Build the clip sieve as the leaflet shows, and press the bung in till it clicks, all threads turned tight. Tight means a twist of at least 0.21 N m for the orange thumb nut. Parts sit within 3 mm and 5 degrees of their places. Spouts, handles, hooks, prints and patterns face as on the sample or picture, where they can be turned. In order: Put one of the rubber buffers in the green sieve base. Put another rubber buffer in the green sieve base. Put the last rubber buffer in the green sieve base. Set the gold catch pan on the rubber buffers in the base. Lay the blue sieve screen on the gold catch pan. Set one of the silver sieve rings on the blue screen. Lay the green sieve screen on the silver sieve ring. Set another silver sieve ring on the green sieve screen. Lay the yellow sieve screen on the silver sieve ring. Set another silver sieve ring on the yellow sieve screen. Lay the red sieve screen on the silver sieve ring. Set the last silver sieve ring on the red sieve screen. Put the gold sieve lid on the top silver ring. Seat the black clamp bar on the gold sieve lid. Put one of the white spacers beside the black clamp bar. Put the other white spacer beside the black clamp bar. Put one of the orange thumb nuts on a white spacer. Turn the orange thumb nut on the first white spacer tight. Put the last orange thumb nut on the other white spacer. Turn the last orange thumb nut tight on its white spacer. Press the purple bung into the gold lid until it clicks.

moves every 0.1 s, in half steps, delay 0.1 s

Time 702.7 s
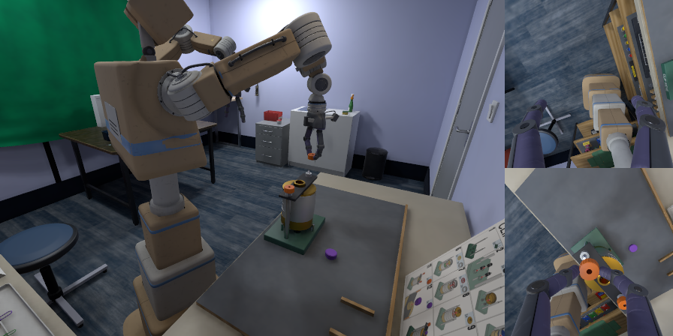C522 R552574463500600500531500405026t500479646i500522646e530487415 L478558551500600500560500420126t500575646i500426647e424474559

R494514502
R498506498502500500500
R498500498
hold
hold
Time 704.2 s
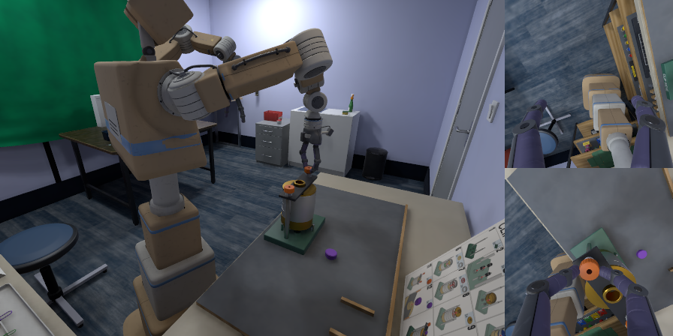C522 R551587464500600500535500406026t500479646i500522646e532494417 L478558551500600500560500420126t500575646i500426647e424474559

R498498500500502500500t500505499i500492498
R498498500500516500500
R498496500500534500500t500506498i500491497
R498498500500564500500t500508498i500489497
R498498500500590500500t500509497i500487496
R498496500500600500500t500510497i500485495
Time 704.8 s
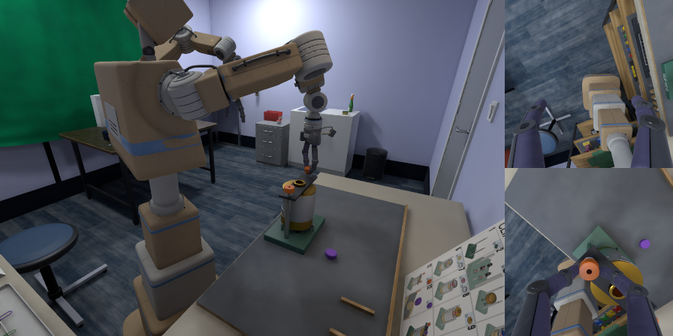C522 R551587464500600500508500400027t500479646i500522646e533496417 L478558551500600500560500420126t500575646i500426647e424474559

R496498498500602500500t500511496i500483494
R496498498500604500500t500512496i500481493e500504506
R496496498498604500500
R496496498498602500500e499498510
R496498498500604500500i500482494
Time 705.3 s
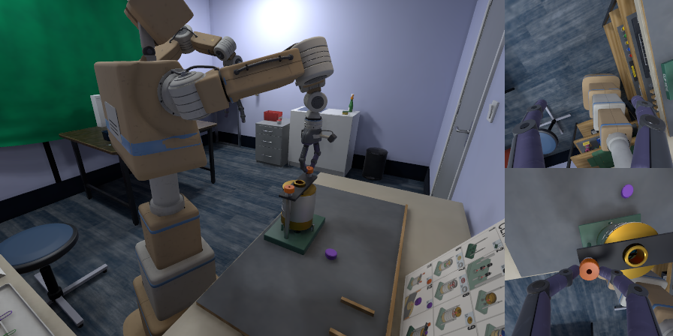C522 R551587464500600500423500436026t500479646i500522646e534499416 L478558551500600500560500420126t500575646i500426647e424474559

R496496498500604500500e498500508
R496496498500606500500
R496496500500604500500e499500510
R496496500500606500500e499498510
R496496500500604500500
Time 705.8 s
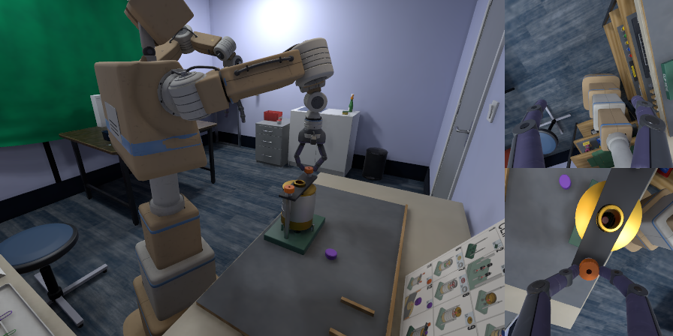C522 R551587464500600500404500528026t500479646i500521646e534498416 L478558551500600500560500420126t500575646i500426647e424474559

R496496500500602500500e498500508
R496496500500604500500
R494496500500604500500e498498508
R496496500500604500500
R496496500500602500500e500504506
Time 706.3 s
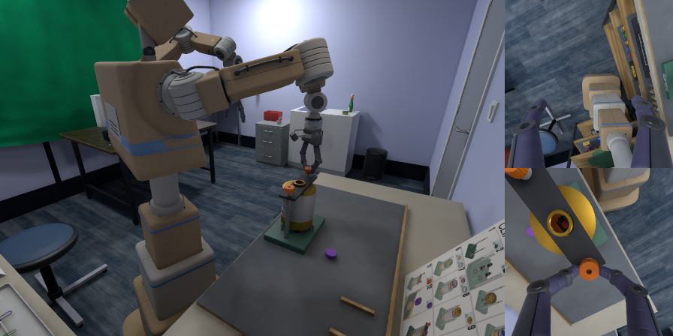C522 R551587464500600500480500598026t500479646i500521646e534498416 L478558551500600500560500420126t500575646i500426647e424474559

R496496500500602500500e498498506
R496496500500604500500
R496496500500606500500e500502504
R496496500500606498500
R496496500500604498500e500506506
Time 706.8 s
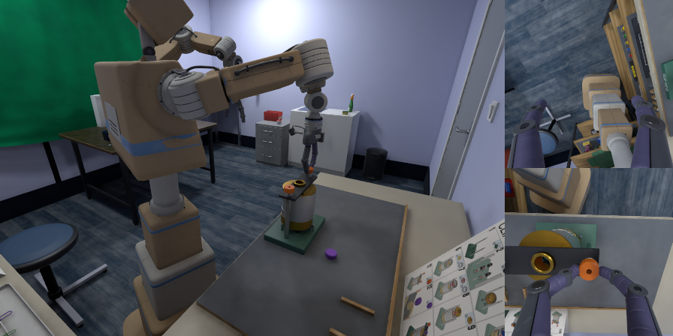C522 R551587464500600500570500572026t500479646i500521646e534499416 L478558551500600500560500420126t500575646i500426647e424474559

R496496500500598500500
R496496502500560500500
R496496500500522500500
hold
hold
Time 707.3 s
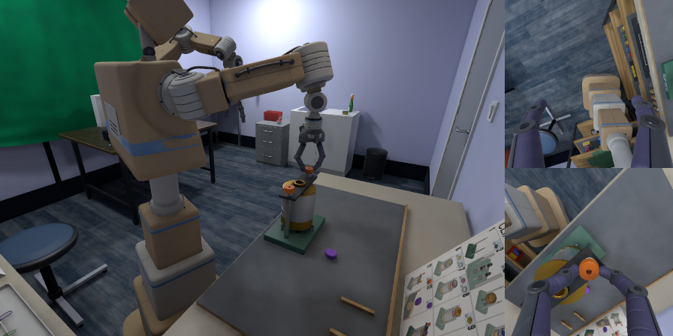C522 R551587464500600499597500523026t500479646i500521646e534500416 L478558551500600500560500420126t500575646i500426647e424474559

R496496502500494500500t500509497i500487496
R496498500500484500500t500503499i500495499
R496498500502448498500t500499500i500501500
R496498500500410500500t500497500i500503500
R496498500500396500500t500495500i500505500e495484512
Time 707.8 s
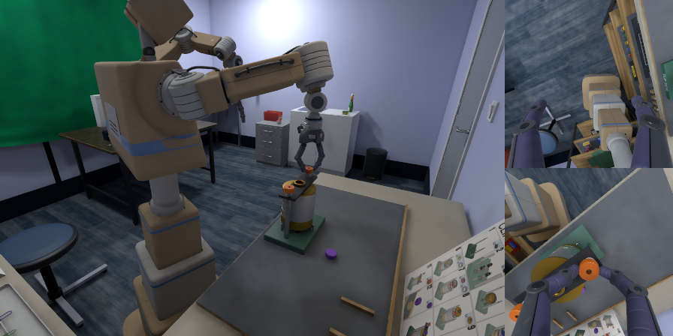C522 R551587464500600500587500549029t500477646i500523647e534499416 L478558551500600500560500420126t500575646i500426647e424474559

R496496500500390500500t500494500i500506500
R498496498500390500500t500496500i500503500
R496496498500388500500t500499500
R496496500500390500500
R496496500500390500500
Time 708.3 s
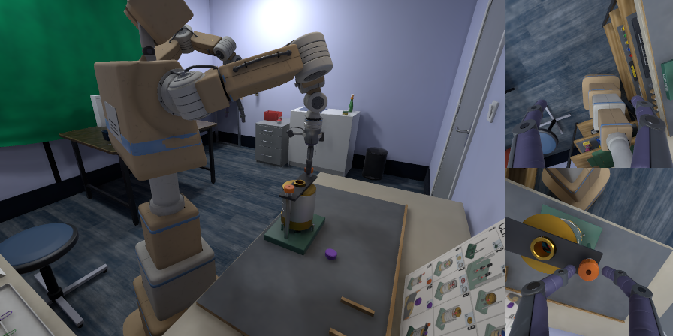C522 R551587464500600500513500599040t500471646i500528647e533496417 L478558551500600500560500420126t500575646i500426647e424474559

R498498500500390500500e498500508
R498498500500390500500
R498498498500390500500e500504506
R496496498500390500500
R496496500500392500500e500504506
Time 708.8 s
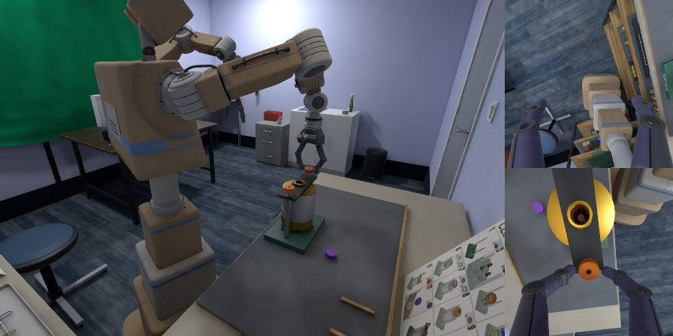C522 R551587464500600500421500561039t500472646i500528647e532495417 L478558551500600500560500420126t500575646i500426647e424474559

R496496500500390498500
R496498498500390498500e500504504
R496496500500388500500
R496496500500390500500e500504506
R498496500500390500500
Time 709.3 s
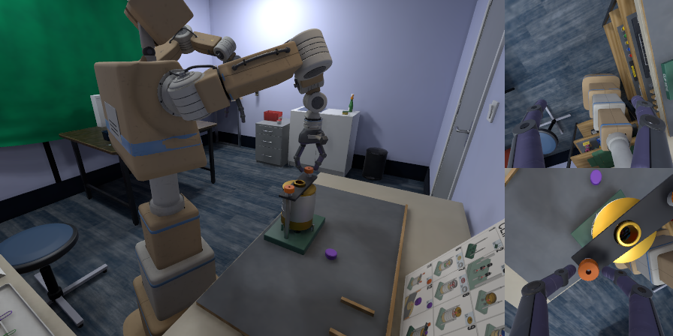C522 R551587464500600500407500463039t500472646i500528647e532494417 L478558551500600500560500420126t500575646i500426647e424474559

R498498498500390500500e500504506
R496496500500388500500
R496498500500392500500e500504506
R496496500500388500500
R498496498500390500500e502506504
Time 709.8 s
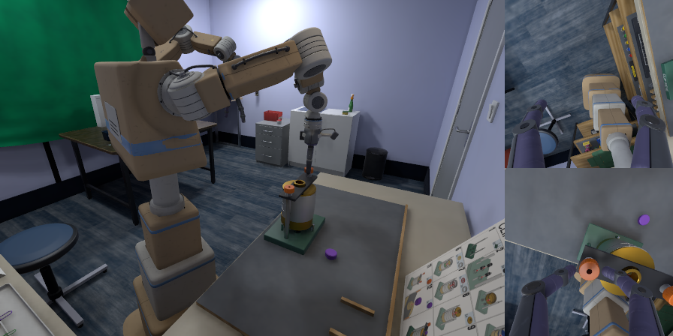C522 R551587464500600500485500401039t500472646i500528647e532494418 L478558551500600500560500420126t500575646i500426647e424474559

R498496498500390500500
R496498498500388500500e500504504
R496498500500390500500
R496498500500392500500
R496496500500398500500
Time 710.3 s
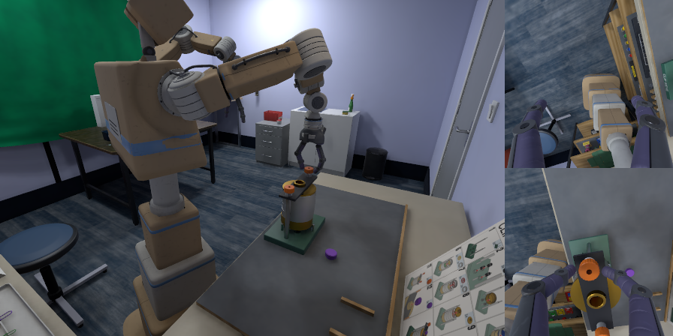C522 R551587464500600499584500445039t500472646i500528647e532493418 L478558551500600500560500420126t500575646i500426647e424474559

R496496498500436500500
R498496500500478500500
hold
hold
R496498498500516500500t500507500i500494500
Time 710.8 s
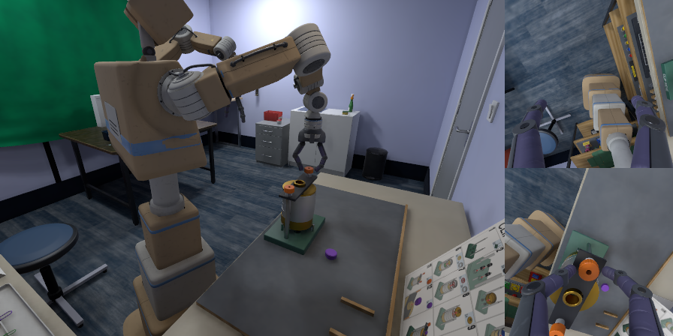C522 R551587464500600499598500482039t500472646i500528647e531492419 L478558551500600500560500420126t500575646i500426647e424474559

R496498498500536500500t500513500i500488500
R496496498500568500500t500512500i500488500
R496496498500592498500t500502499i500497499
R498498498500604498500t500506496i500490495
R498498498500608500500t500511495i500484493
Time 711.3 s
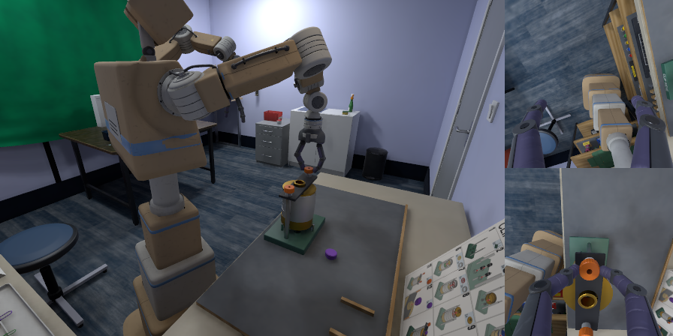C522 R551587464500600499573499432028t500478647i500523647e533495417 L478558551500600500560500420126t500575646i500426647e424474559

R498496500500608500500t500512495i500484494
R496496500500610498500t500514495i500483494
R496496500500608498500e502508502
R498496498500608500500
R498496498500610500500e498498508
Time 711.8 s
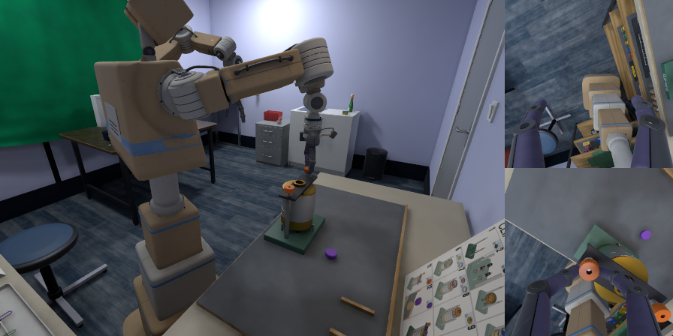C522 R551587464500600500490500400026t500479646i500521646e534498416 L478558551500600500560500420126t500575646i500426647e424474559

R496494498500610500500
R496494498500608500500e500504504
R496496498500606500500e498498508
R496494498500608500500
R496494498500608500500e498498508
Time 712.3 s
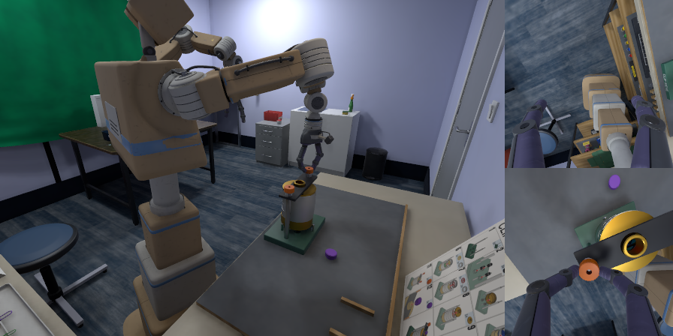C522 R551587464500600500410500456026t500479646i500521646e534499416 L478558551500600500560500420126t500575646i500426647e424474559

R496496498500608500500
R496494498498610500500e499500510
R496494498500608500500
R496494498500606500500e498498508
R494494498500606500500e497492510
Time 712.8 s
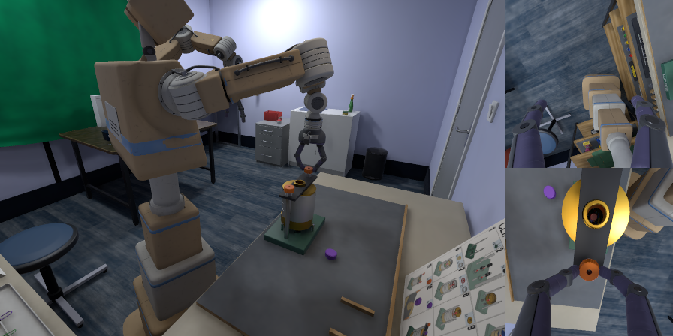C522 R551587464500600500416500554026t500479646i500521646e534499416 L478558551500600500560500420126t500575646i500426647e424474559

R494494500500608500500e497494512
R494496500500608500500
R494494500500610500500e500506508
R496494500500608500500e499498510
R496494500500608500500
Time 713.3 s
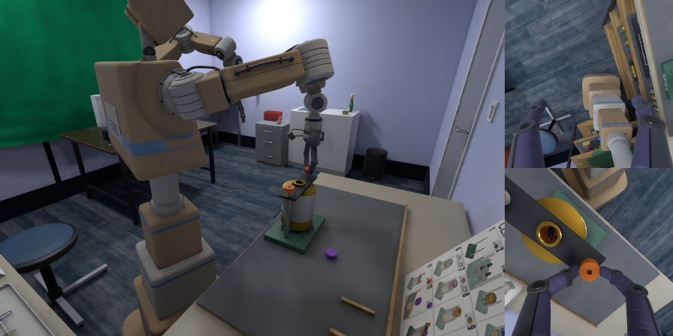C522 R551587464500600500501500600026t500479646i500521646e534499416 L478558550500600500560500420126t500575646i500426647e423474559

R496494500500610500500e498500508
R496494500500610500500
R496494500500608498500e500506508
R496494500500600498500
R496494500500560500500
